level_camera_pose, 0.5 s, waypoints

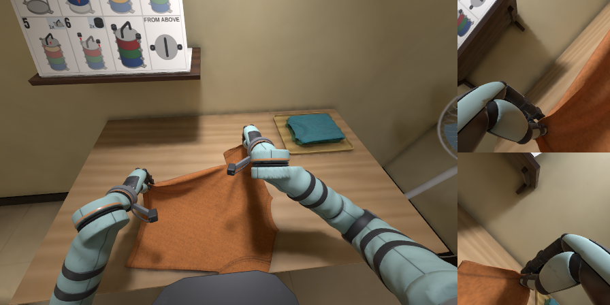R 60 397 373, -4 89 46, -8 -46 88, 0, tips 14 33 105, 18 41 105, 4 40 106. L -237 470 263, -3 94 34, 8 34 -94, 0, tips 12 -31 105, 19 -43 106, 2 -41 106. Base. Head -5 42. Camera 1349, 1 77 64, 100 -1 0
R515599343496589546492454588000t500500500i500500500m500500500 L441617316497594534508534406000t500500500i500500500m500500500 B500500500 E500500

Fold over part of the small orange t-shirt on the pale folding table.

R515599343496588546492453588000t500512496i499494498m500495497 L441618316497594534508534406000t503479491i497516493m502508496
